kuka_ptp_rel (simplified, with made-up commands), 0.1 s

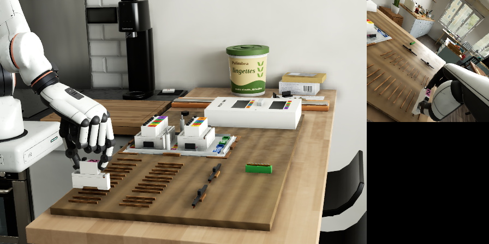R joints 50 10 117 38 43 -96, 486 -325 107, 0 0 -100, 100 -2 0, 22, tips 22 38 176, 22 98 178, 9 64 89, -15 61 79, -31 59 72. Torso joints 582. Base. Camera 1033 -1577 544, -24 94 -25, 97 24 -4

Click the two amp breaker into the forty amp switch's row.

PTP_REL {A1 -3.03, A2 -1.89, A3 1.63, A4 -0.34, A5 -1.89, A6 3.77}
GRIP(6.9)
